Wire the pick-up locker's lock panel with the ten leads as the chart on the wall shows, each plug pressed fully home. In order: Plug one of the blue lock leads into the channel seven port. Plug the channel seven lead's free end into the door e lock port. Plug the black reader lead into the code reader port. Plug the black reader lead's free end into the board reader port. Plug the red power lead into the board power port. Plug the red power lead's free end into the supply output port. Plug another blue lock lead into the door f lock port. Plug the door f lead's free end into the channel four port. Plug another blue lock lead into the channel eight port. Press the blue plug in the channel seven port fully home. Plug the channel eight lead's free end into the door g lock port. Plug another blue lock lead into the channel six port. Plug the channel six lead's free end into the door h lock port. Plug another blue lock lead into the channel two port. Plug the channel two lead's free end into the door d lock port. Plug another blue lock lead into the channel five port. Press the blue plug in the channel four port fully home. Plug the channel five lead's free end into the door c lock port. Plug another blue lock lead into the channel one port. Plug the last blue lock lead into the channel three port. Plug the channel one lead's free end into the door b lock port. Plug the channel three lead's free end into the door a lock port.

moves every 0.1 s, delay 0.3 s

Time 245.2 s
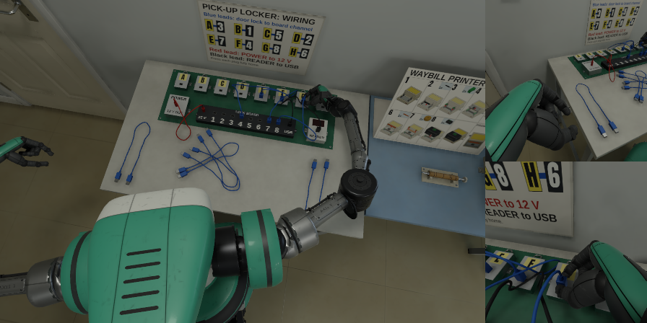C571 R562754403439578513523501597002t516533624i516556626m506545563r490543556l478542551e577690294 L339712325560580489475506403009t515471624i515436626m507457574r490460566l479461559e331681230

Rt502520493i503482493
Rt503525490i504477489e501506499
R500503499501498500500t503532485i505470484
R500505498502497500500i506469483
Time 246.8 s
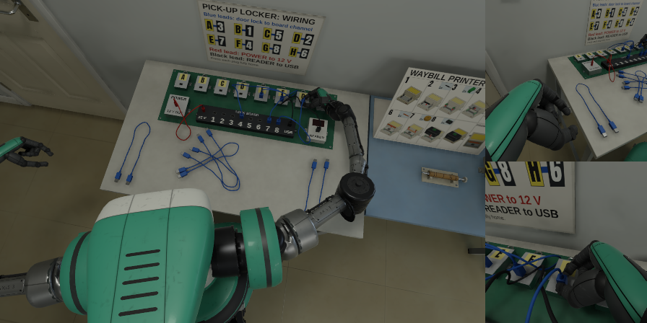C571 R562757402438577515520497598000t517537623i516558626m506545563r490543556l478542551e577696293 L339712325560579489475506403009t515471624i515436626m507457574r490460566l479461559e331681230

R500507498
R500502500
R500500500
R500498500
R500498499499500500500
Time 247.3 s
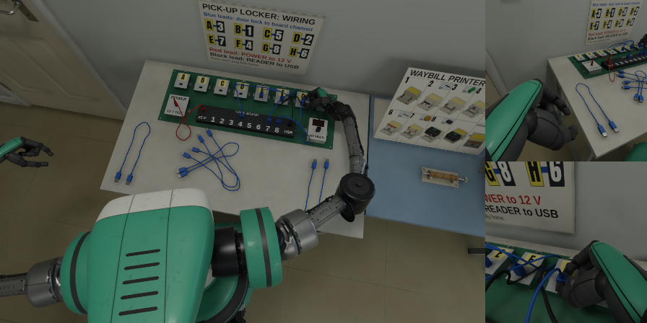C571 R562757402438577514520498598000t517536624i516557626m506545563r490543556l478542551e577695293 L339712325560579489475506403009t515471624i515436626m507457574r490460566l479461559e331682230

hold
hold
R500499499t503524490i505474488
R500500499t501509497i502491497
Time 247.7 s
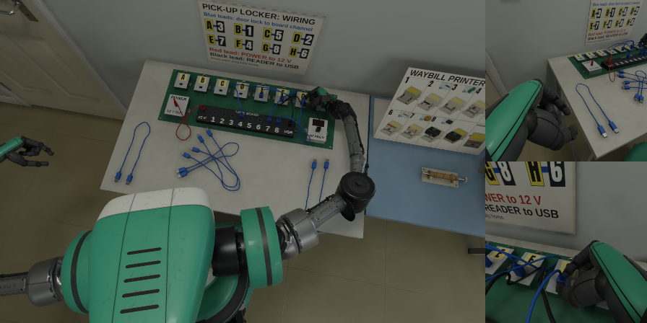C571 R562757402438577513519499598001t516536624i516557626m506545563r490543556l478542551e577695293 L339712325560580489475506403009t515471624i515436626m507457574r490460566l479461559e331682230

Rt500499500i500501500
R501498499t500499500
R505490498t500498500i499501500
R510480497t500498500i499501500
R512469494501497497500t500495500i499505499m500500502r500499501l500499501
R510461490503494493500m500501504r500500503l501498504
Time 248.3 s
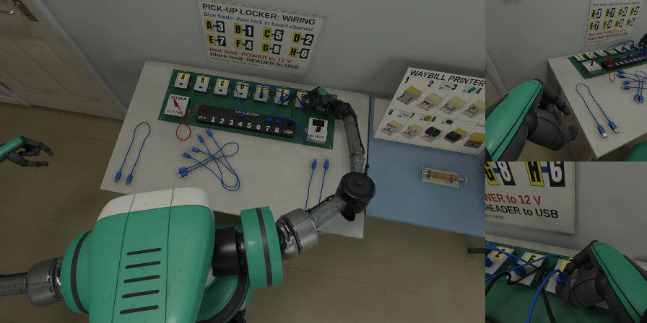C571 R562756402438577513519499598004t516534624i516560626m506545563r490543556l478542551e577695293 L339712325560580489475506403009t515471624i515436626m507457574r490460566l479461559e331681230

R506455486505490488500m500499505r500499505l500499503
R502453482506486485500i500501500m500498507r500497505l501498505
R499458475507483482500t499500500m500498506r500498506l500500503
R497467468508482481500m500501503r500500503l500500503
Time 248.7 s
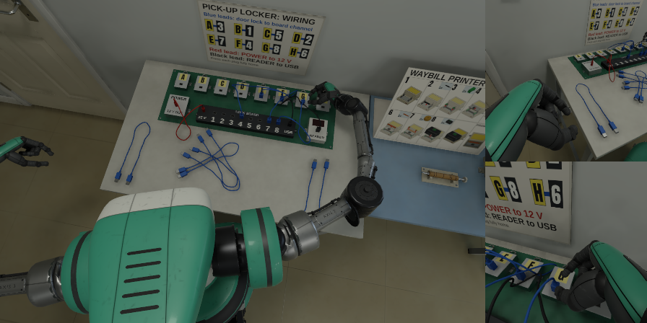C571 R567741398444582512512494599011t516529624i515565625m506546566r490543559l478541554e580690287 L339712325560580489475506403009t515471624i515436626m507457574r490460566l479461559e331681230

R496477462508481480500m500500502r500500502l500500502
R496483458509481480500m500500502r500500502
R497490456509480480500m500499503
R497494456509479480500l501500501
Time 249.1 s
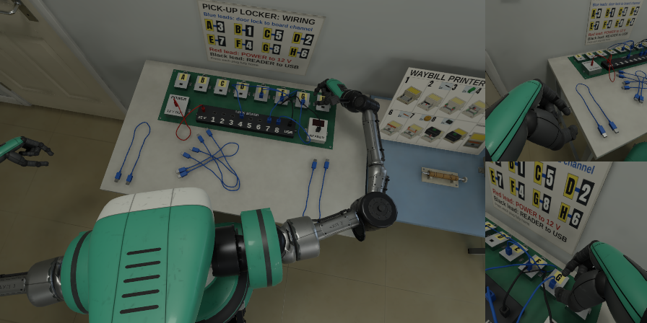C571 R567727386465593511484483597010t515529624i515565626m506544571r490541564l478540557e585686275 L339712325560579489475506403009t515471624i515436626m507457574r490460566l479461559e331681230

R496497456508479481500e502502462
R496499456509479482500e499502458
R496501456510479482500l500499501e497502458
R497505454510479482500e493503455
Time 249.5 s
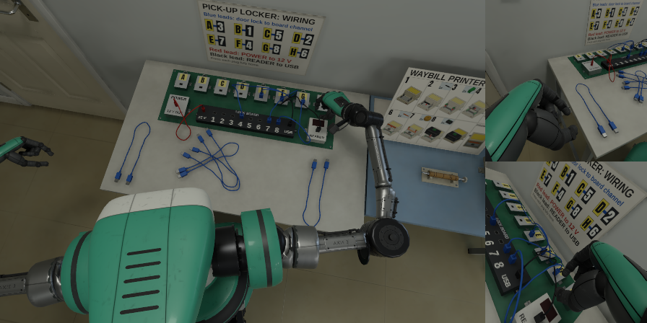C571 R566724368489598517452480585010t515529624i515564626m506543574r490541565l479540559e587684257 L339712325560579489475506403009t515471624i515436626m507457574r490460566l479461559e331681230

R497506453510479483500e490505454
R497513452510479483500e486509453
R497514455511480484500e482511451
R499525456511481485500
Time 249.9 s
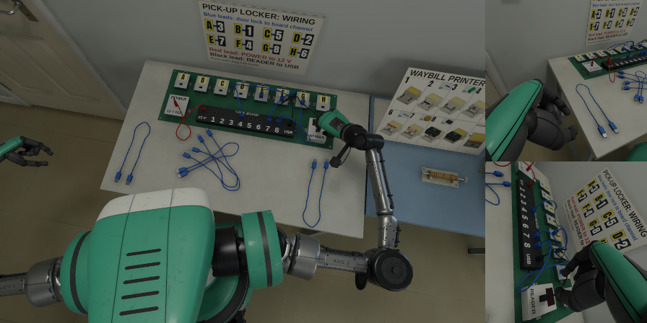C571 R566724353506595530428483567010t515529624i515564626m506543574r490541566l478539559e585684244 L339712325560580489475506403009t515471624i515436626m507457574r490460566l479461559e331681230

R499534464510482487500
R499540474509484489500
R500543485507488492500
R501540493505492494500
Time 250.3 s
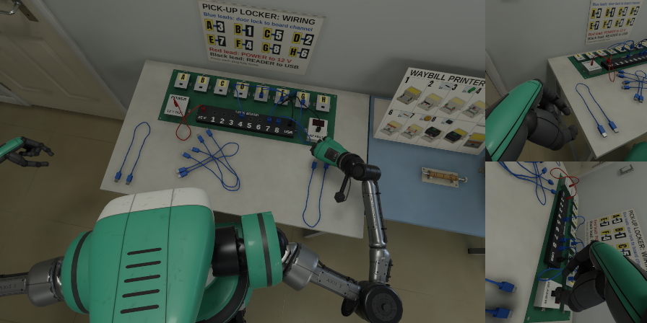C571 R566733334516585550409494540010t515529624i515564626m506543574r490541566l478539560e576691220 L339712325560579489475506403009t515471624i515436626m507457574r490460566l479461559e331682230

R502532500503496497500
R502524504
R502513504
hold
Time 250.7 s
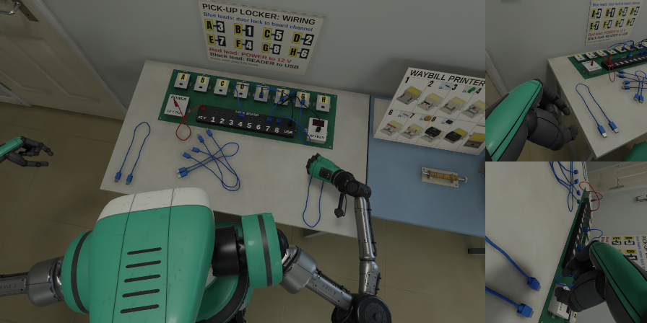C571 R566749330517579559404499528010t515529624i515564626m506543574r490541566l478539560e573696216 L339712325560580489475506403009t515471624i515436626m507457574r490460566l479461559e331682230

hold
hold
hold
R500505501t500497500i500503500
R501511502499499500500t500495500i500505500
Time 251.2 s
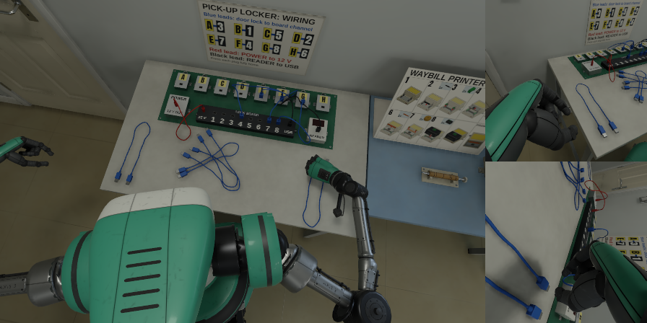C571 R566752331517579559404499528010t515529624i515564626m506543574r490541566l478539560e574697218 L339712325560580489475506403009t515471624i515436626m507457574r490460566l479461559e331682230

R502516504
R503519504
R503518504499500499500
R502516504
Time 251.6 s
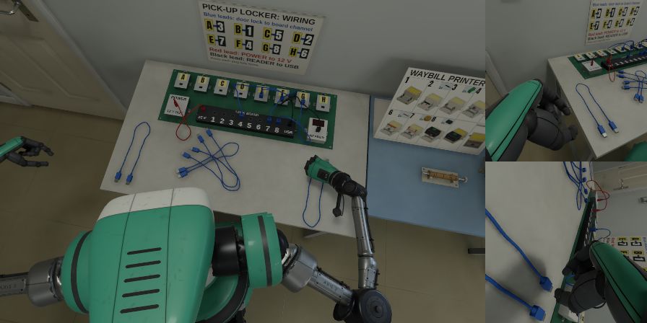C571 R566755332516579559404500527014t515526624i515568626m506543574r490541566l478539560e575697219 L339712325560580489475506403009t515471624i515436626m507457574r490460566l479461559e331682230

R501512504
R501509504
R501505502
Ri500501500
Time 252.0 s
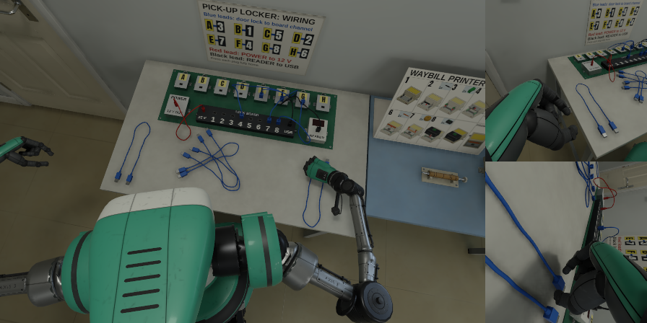C571 R567762333517580558404501527017t515524624i515569626m506543574r490541566l478539560e577698222 L339712325560580489475506403009t515471624i515436626m507457574r490460566l479461559e331682230

hold
hold
Rt500504500i500496500
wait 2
Rt501504500i501494500
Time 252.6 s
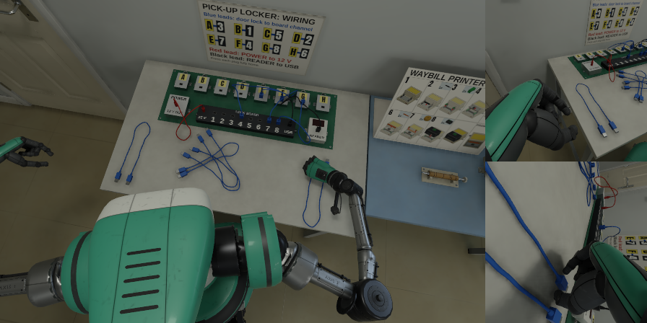C571 R567764334516580558404500527017t515524624i515569625m506543574r490541566l478539560e577699224 L339712325560579489475506403009t515471624i515436626m507457574r490460566l479461559e331682230

hold
Rt501503501i501494500
Rt500503500i501492499
Rt500504500
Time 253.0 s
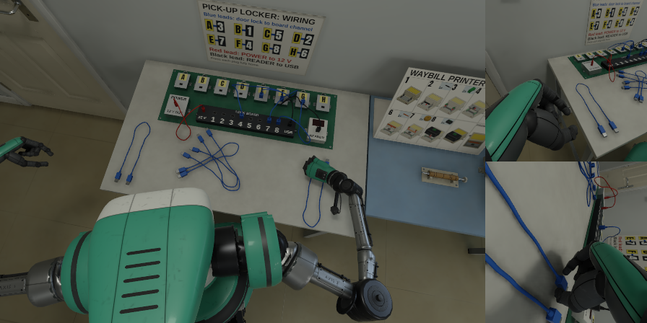C571 R567764334516580558404500527012t515528624i515568626m506543574r490541566l478539560e577699224 L339712325560579489475506403009t515471624i515436626m507457574r490460566l479461559e331682230

Rt500505500i501492500
hold
Rt500504500i501492499
R502503500499500500500t501505498i502490497
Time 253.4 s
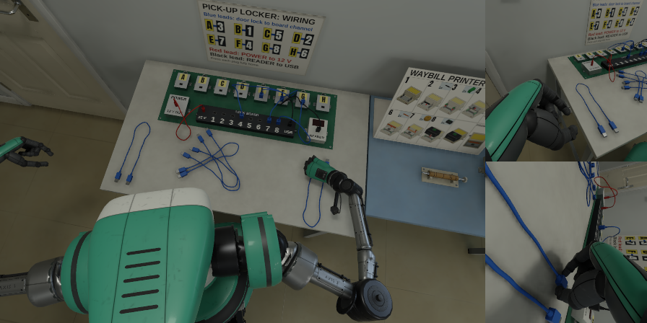C571 R567763334516579559404500527006t515533624i515564626m506543574r490541566l478539560e577699224 L339712325560579489475506403009t515471624i515436626m507457574r490460566l479461559e331682230

Rt501515495i503481493m500500497r500500498l501501498
Rt503523490i505473488r500500497
R502503499t503525489i506472487m500500497l501500497
Ri505472488m500500497r500500497l501500498
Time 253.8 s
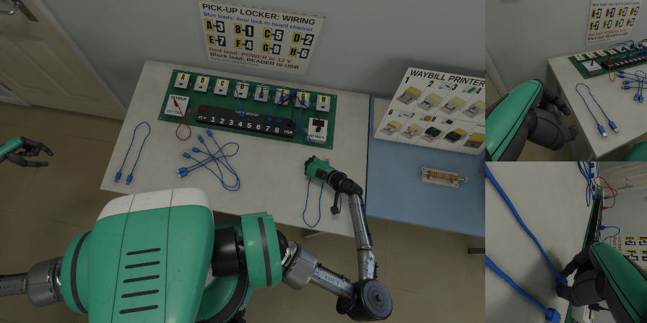C571 R567763334516580558404500526003t515534625i515562627m506543574r490541566l478539560e577699224 L339712325560579489475506403009t515471624i515436626m507457574r490460566l479461559e331682230

Rm500500497r500500497l500500498
Rm500500497l500500498
Rm500500497r500500497l500500498
R501497499
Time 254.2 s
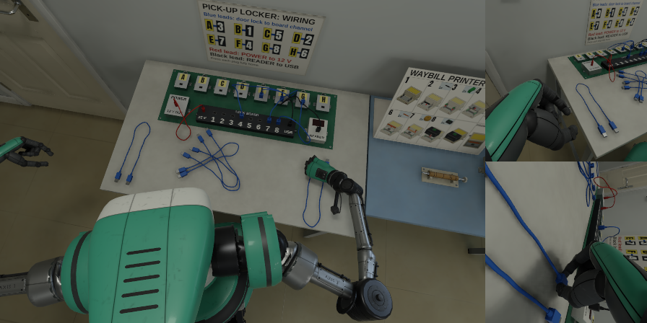C571 R567763334516580558404500526001t515536624i515561626m507544570r490541562l479539556e577699224 L339712325560579489475506403009t515471624i515436626m507457574r490460566l479461559e331682230

R501485499i505471487m500500497r500501497l500501498
R499471501499497497500t502521492i504475489m500500497l500501498
R496464502498492493500t501513496i502482494m500500497r500501498l500501498e503490502
R493462505497487487500t501512497i503484495m500500497r500501498l500501498
